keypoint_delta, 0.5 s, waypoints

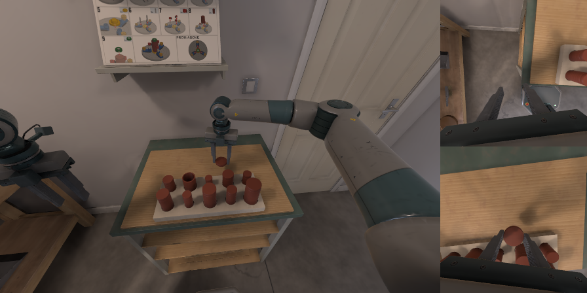R 7 486 488, 0 100 0, 99 0 -16, 54. L -457 413 248, 0 100 0, 96 0 29, 56. Base. Camera 595, 0 64 77, 100 0 0

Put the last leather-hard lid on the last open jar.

R393459424502499500494500501 L500500500 B500500500
